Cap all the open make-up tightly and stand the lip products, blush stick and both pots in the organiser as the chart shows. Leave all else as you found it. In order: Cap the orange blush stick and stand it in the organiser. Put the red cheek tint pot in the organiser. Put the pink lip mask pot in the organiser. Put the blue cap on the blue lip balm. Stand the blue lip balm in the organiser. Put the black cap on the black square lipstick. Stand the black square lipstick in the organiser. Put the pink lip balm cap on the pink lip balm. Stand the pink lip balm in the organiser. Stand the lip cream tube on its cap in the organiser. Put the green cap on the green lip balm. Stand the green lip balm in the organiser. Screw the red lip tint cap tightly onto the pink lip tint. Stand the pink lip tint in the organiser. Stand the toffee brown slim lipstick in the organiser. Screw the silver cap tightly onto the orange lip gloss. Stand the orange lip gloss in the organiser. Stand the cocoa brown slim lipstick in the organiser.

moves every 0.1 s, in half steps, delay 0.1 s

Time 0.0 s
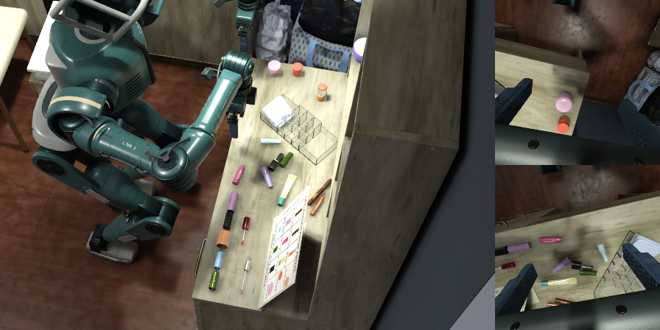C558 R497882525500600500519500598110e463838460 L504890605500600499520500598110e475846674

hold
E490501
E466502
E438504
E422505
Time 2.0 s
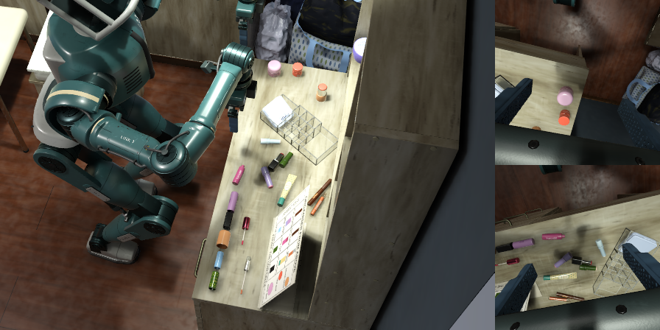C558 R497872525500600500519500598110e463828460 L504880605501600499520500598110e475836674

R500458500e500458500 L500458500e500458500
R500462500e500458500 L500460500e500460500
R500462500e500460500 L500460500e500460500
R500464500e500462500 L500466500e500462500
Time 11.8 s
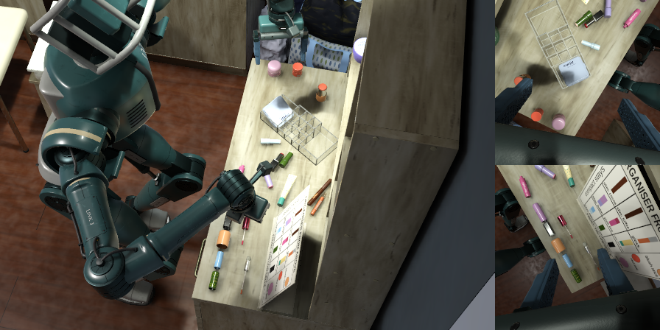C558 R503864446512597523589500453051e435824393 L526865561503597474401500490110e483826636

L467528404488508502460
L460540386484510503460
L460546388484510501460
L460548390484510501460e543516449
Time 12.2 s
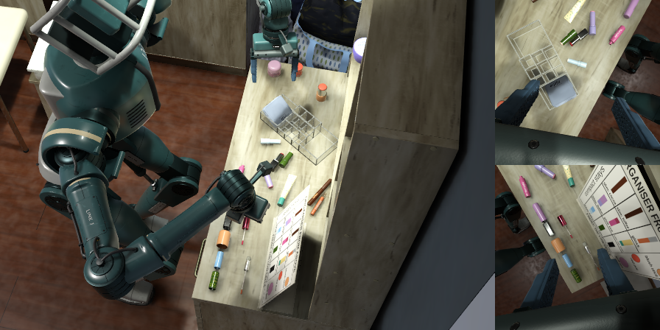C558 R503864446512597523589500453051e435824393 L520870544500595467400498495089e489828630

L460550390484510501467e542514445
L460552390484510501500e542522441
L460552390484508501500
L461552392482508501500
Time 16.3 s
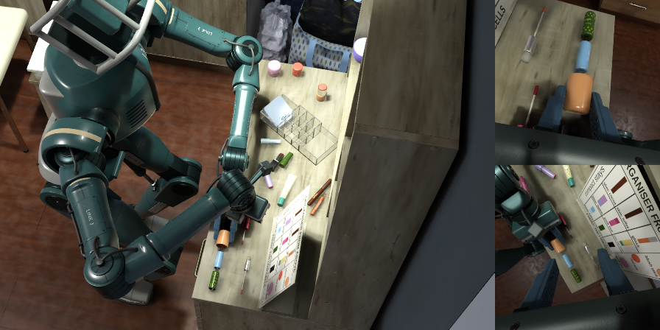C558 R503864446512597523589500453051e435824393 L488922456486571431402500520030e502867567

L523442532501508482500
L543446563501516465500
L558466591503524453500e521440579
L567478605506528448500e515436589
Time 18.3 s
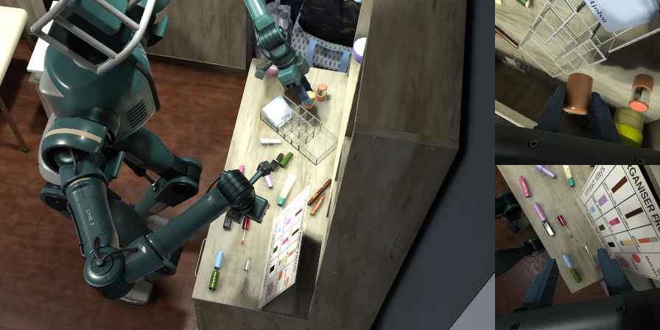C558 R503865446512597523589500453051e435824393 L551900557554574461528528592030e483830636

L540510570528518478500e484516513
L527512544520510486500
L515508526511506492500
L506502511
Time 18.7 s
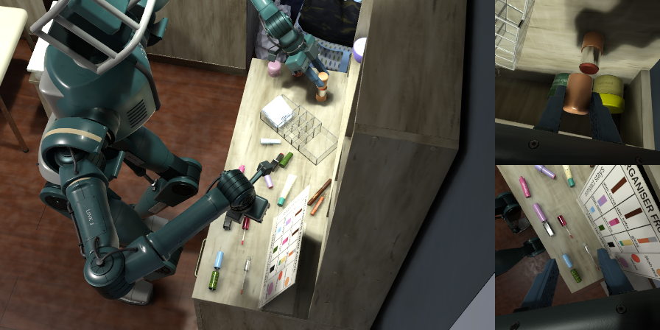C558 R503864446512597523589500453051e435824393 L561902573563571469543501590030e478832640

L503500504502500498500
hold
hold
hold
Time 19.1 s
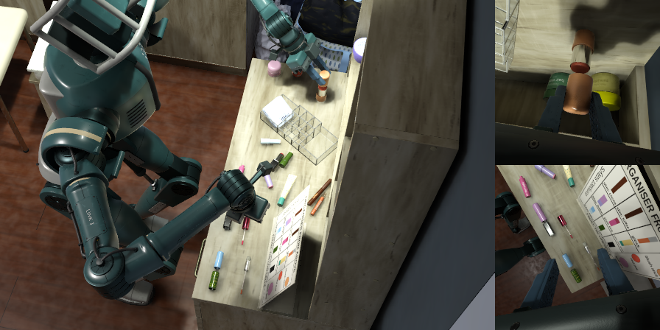C558 R503864446512597523589500453051e435824393 L561902574564571469544499590030e478833640

L504504497505500513500
L507506495511500526500
L511506492514500532500
L509506494517500533500
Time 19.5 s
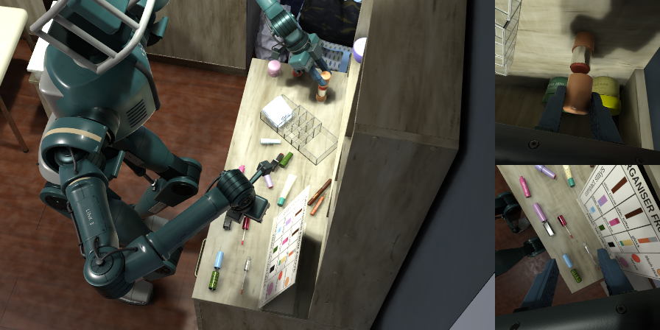C558 R503864446512597523589500453051e435824393 L562903573555579473544500590030e484828634

L507504495516500531500
L505504493514500530500
L503508495508500519500
L502512498
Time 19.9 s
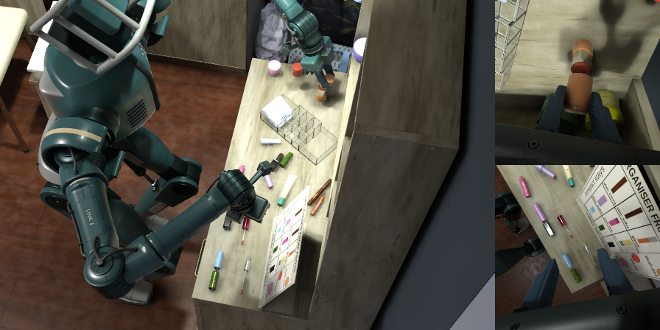C558 R503864446512597523589500453051e435824393 L564904572537591482544500590030e491826627

L500512502
L500510500
L498506500
L494502503
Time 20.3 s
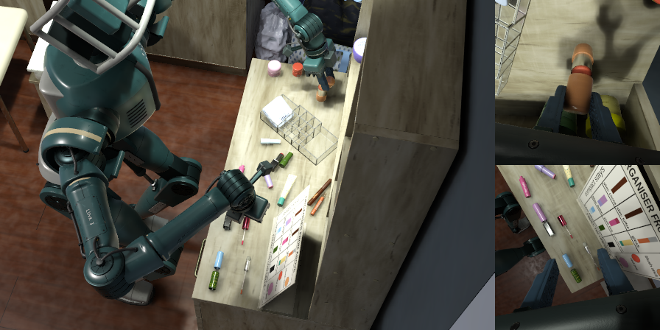C558 R503864446512597523589500453051e435824393 L564906572534592483544500590030e492827626

L493500503e494510509
L494500503e494512509
L494500503497500493500
L494500503493500483500
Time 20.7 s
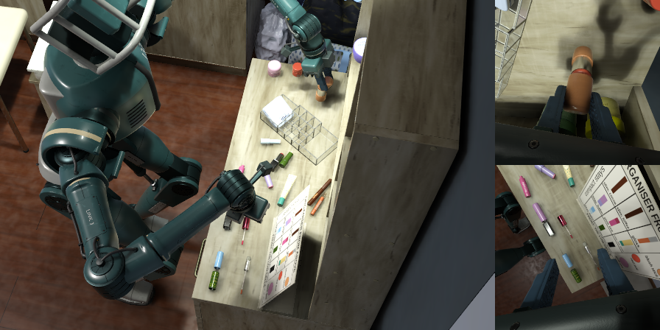C558 R503864446512597523589500453051e435824393 L563906572535592482544500590030e490828628

L494500503490500478500
L493502503487500476500
L493502503487500474500
L494502501487500474500
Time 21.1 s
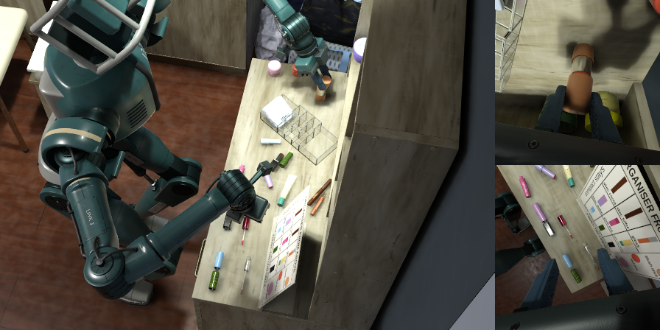C558 R503864446512596523589500453051e435824393 L561907573550583476544500590030e484831635

L496502501487500476500
L494502501488500478500
L496502501493500485500
L498504500
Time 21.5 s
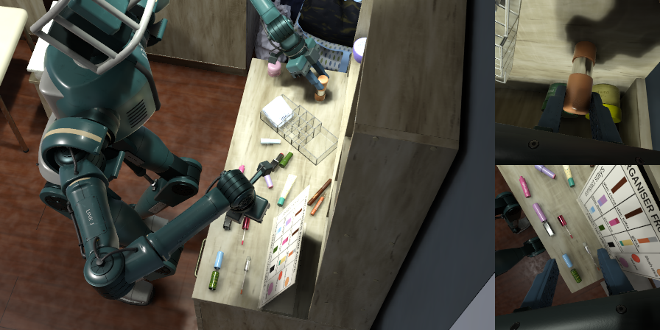C558 R503864446512597523589500453051e435824393 L560907574563571469544501590030e478836640

L502506500
L502510500
hold
L500502500
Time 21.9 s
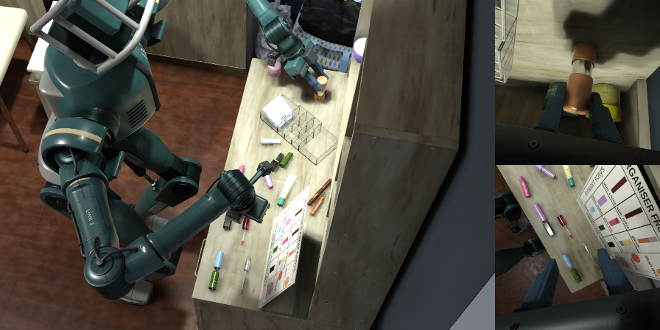C558 R503864446512597523589500453051e435824393 L560908573564570469544500590030e479837639

hold
hold
hold
L500514500
L500528500
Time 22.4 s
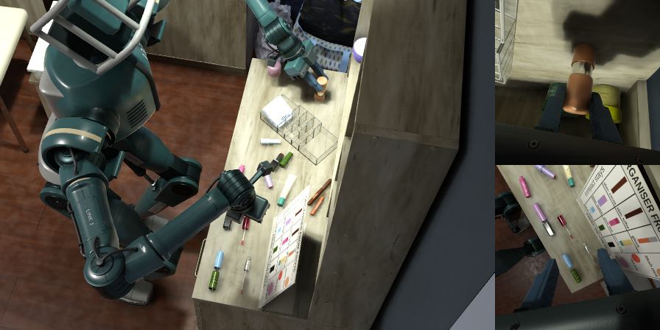C558 R503864446512597523589500453051e435824393 L560909573564570469544500590030e479837639

L500526500
L500516500
L498514500500500500500
L498518500
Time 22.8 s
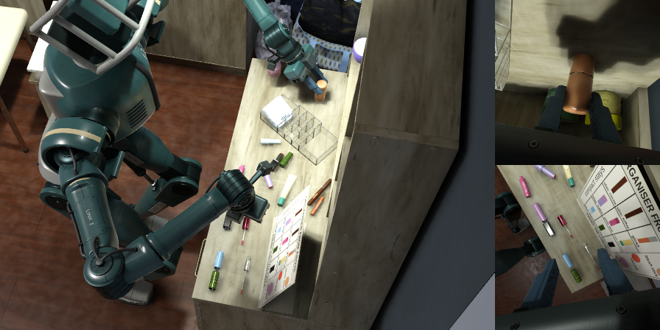C558 R503864446512596523589500454051e435824393 L560912573565569469544500590030e479839639

hold
hold
hold
L500482500
L500450492
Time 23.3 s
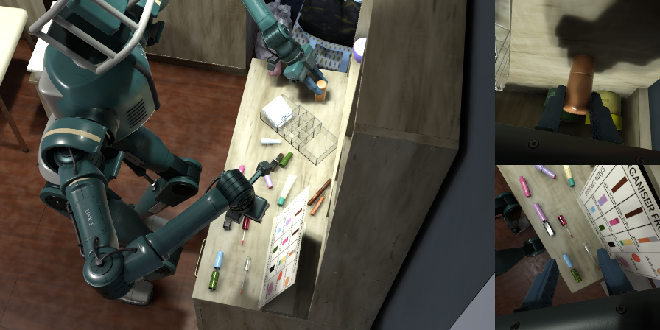C558 R503864446512596523589500453051e435824393 L560912573565569468544500590030e479838639

L507432460500504500500
L507442429500506500500e531472472
L512460404500506500500
L513476389500506500500
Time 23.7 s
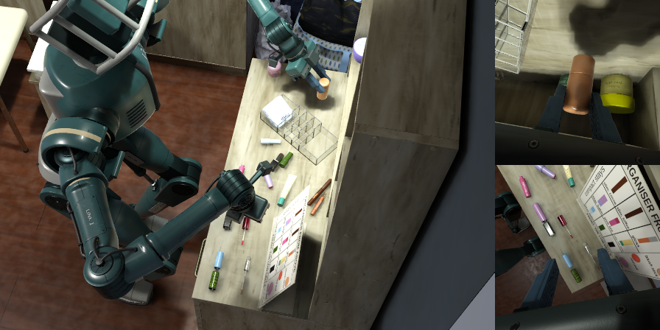C558 R503864446512597523589500453051e435824393 L561900563563570467546500589030e485833634

L512488384500506500500
L511492388500506500500
L508504407
L505516432500504498500e534510446
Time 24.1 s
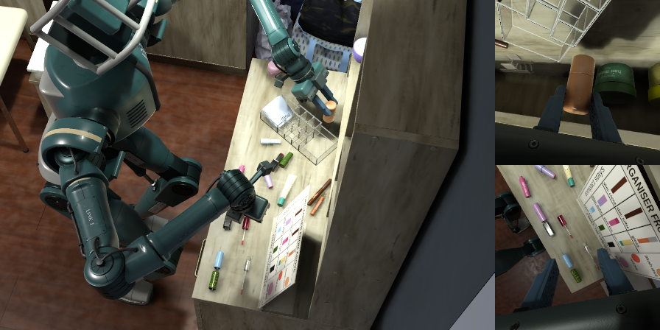C558 R503864446512597523589500453051e435824393 L564898539561570464550500586030e497834619

L503516455
L503510473
L502504487
hold
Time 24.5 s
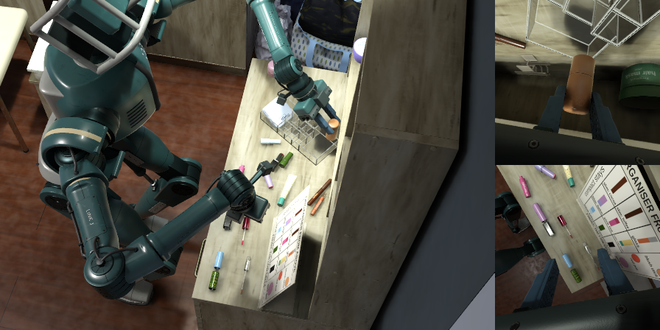C558 R503864446512597523589500453051e435824393 L565901530561570463551500586030e501835613

hold
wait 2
L494502501500500502500
L490504502501500504500
L488504502
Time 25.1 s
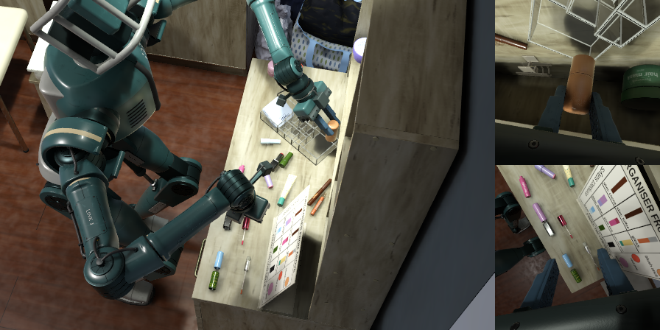C558 R503864446512597523589500453051e435824393 L564901530560571463551500586030e501835613

L488504500500500502500
L492504500500500502500
hold
L500506500
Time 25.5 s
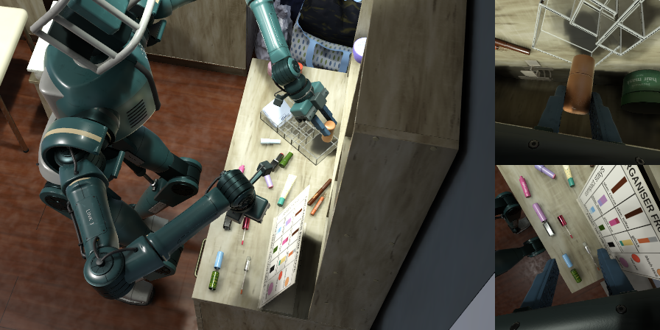C558 R503864446512597523589500453051e435824393 L562902530559572464551501586030e500835614

L500512500
L500516500
L500514500
L500508500
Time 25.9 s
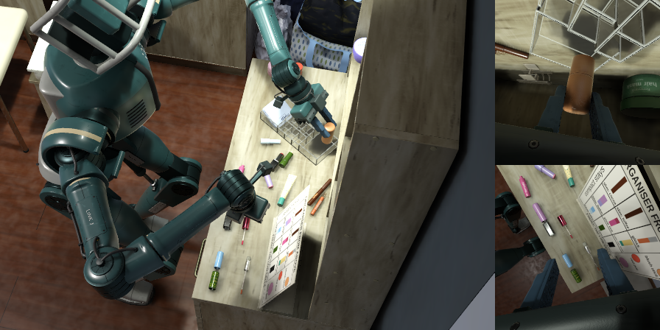C558 R503864446512597523589500453051e435824393 L562905530559572464551501586030e501837613

hold
hold
L506510501
L512520500
L510526500
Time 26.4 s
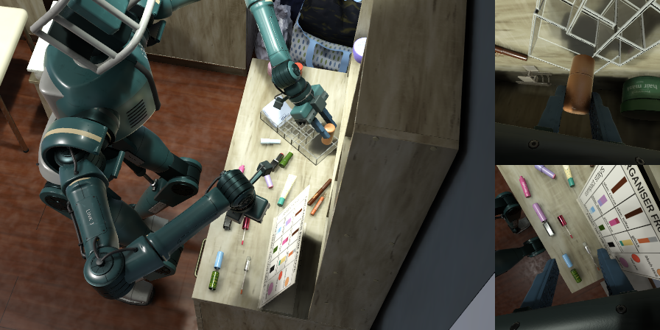C558 R503864446512597523589500453051e435824393 L563907530560572464551501586030e501838612

L502524500
L500520500
L500516500
L500508500
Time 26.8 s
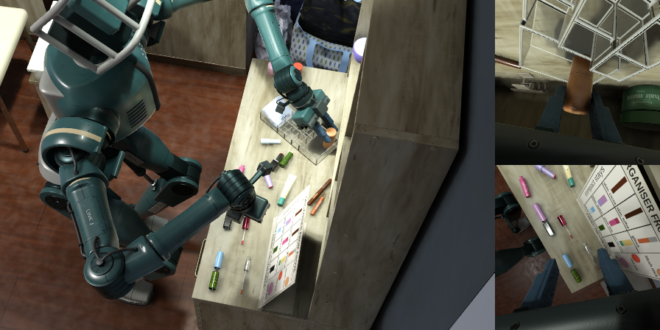C558 R503864446512597523589500453051e435824393 L564912530559572464551501586030e501841611

hold
hold
L500504500500500502514
hold
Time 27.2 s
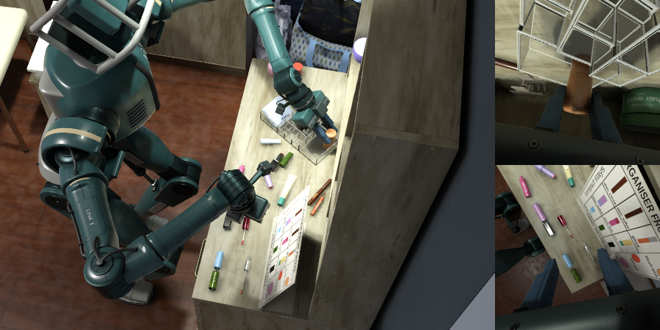C558 R503864446512597523589500453051e435824393 L564912530560571464551501586030e501842611

L500500500
hold
hold
hold
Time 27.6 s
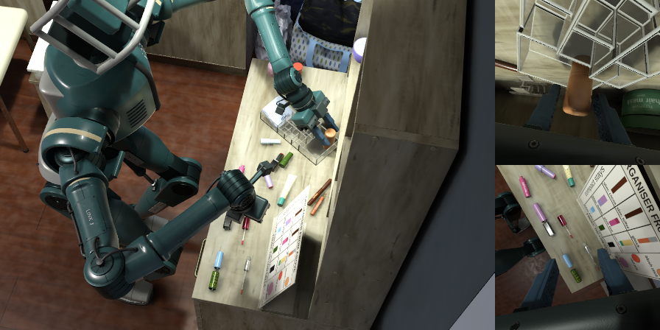C558 R503864446512597523589500453051e435824393 L564912530559572464551501586044e501841611

L500468500
L498434500
L488422502
L474438505
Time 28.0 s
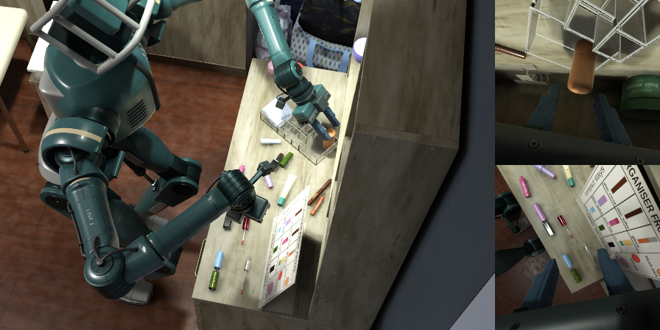C558 R503864446512597523589500453051e435824393 L562901530559572464552501586044e500835614

L459488508
L451534510e489516518
L467538508500500500500
L488516502
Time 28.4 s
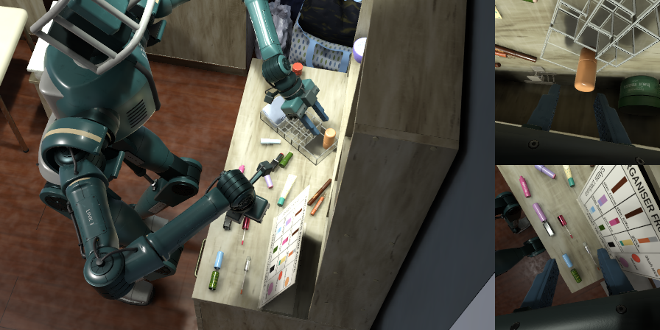C558 R503864446512597523589500453051e435824393 L554903532559572464552501586044e498835617

hold
hold
L500500500
B500504500
B500509500
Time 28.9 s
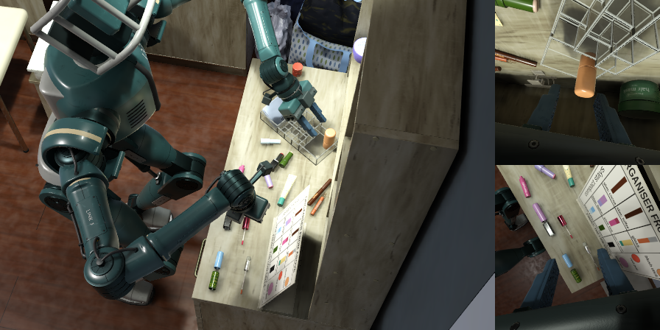C558 R503864446512596523589500453051e435824393 L554903532559572464552501586044e498836618

B500516500
B500521500
B501526500
B501530500
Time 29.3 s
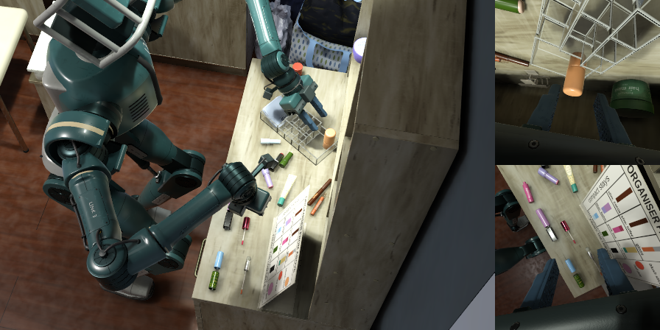C558 R505864454512596523589500453051e437824401 L555903539559572464552501586044e500836627

B501534500
B501535500
B501535500
B500534500
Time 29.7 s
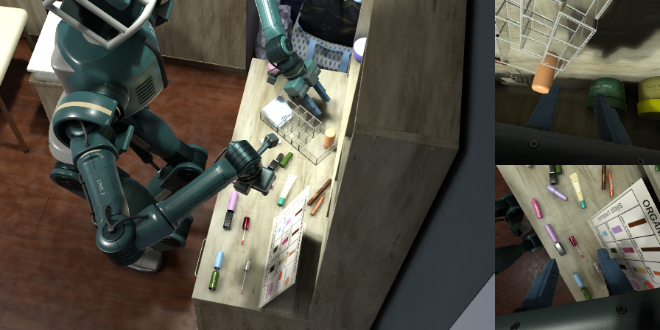C558 R507864466512597523589500453051e439824412 L558903552559572464552501586044e502836637

B500532500
B501529500
B501524500
B500518500
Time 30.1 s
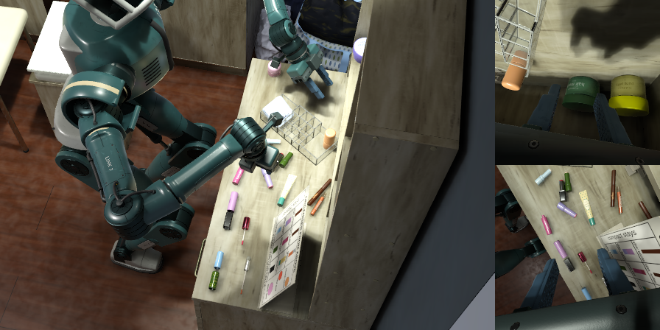C558 R511864481512597523589500453051e443824428 L561903567559572464552501586044e506836654

B500513500
B500507500
hold
hold
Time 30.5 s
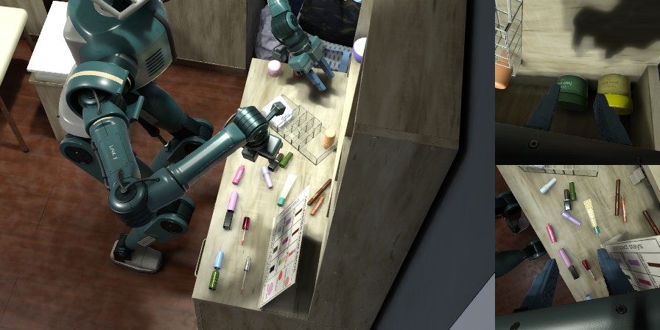C558 R512864486512597523589500454051e443824432 L562903572559572464552501586044e506836657

hold
hold
L497500507500496502503
L476498535503480518500
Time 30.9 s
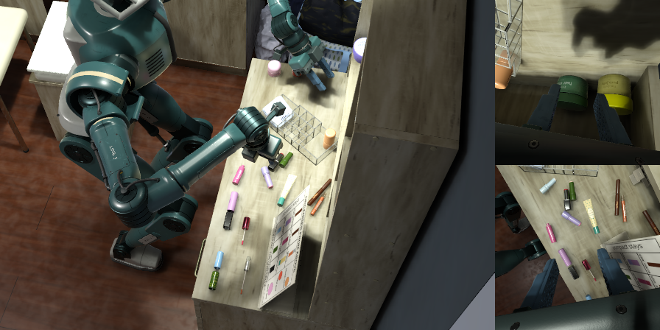C558 R512864486512597523589500453051e443824432 L562903571559572464551501586044e506836657

L454498566505460534500
L443510584508450539500
L441524585510448539500
L445532576510452533500
